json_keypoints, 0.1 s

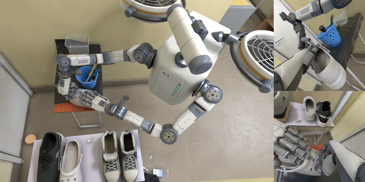R 356 -420 71, -28 21 -94, 96 15 -25, 3, tips 17 33 105, 19 59 106, 6 43 67, -10 40 59, -22 40 54. L 321 -295 35, 8 -41 -91, -5 91 -41, 31, tips 55 -104 74, 26 -143 97, 5 -157 96, -18 -145 98, -40 -124 84. Camera 587 52 931, -48 -20 -85, -57 81 13
{"right": {"points": [389.2, -444.9, 183.6, 344.8, -421.8, 73.9, 366.9, -418.3, 68.2], "thumb": [16.9, 32.9, 105.3], "index": [18.8, 58.7, 106.4], "middle": [6.3, 43.4, 66.9], "ring": [-9.5, 39.7, 58.9], "little": [-21.6, 40.1, 53.6]}, "left": {"points": [311.5, -246.2, 144.1, 319.5, -271.8, 24.3, 322.0, -318.7, 45.6], "thumb": [55.2, -104.0, 74.5], "index": [26.5, -143.4, 96.7], "middle": [4.9, -157.5, 96.5], "ring": [-17.9, -144.6, 97.8], "little": [-39.8, -123.7, 84.5]}}

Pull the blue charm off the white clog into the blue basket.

{"right": {"points": [389.4, -445.1, 178.5, 344.9, -421.8, 69.0, 366.9, -418.3, 63.2], "thumb": [16.9, 33.4, 105.2], "index": [19.0, 58.5, 106.3], "middle": [6.3, 43.4, 67.0], "ring": [-9.6, 39.7, 58.9], "little": [-21.3, 40.1, 53.8]}, "left": {"points": [314.4, -249.8, 126.8, 320.9, -270.5, 7.4, 323.2, -304.7, 18.9], "thumb": [55.1, -104.2, 74.5], "index": [27.3, -143.2, 96.9], "middle": [3.9, -124.4, 123.5], "ring": [-16.9, -143.6, 98.8], "little": [-39.9, -124.8, 83.6]}}
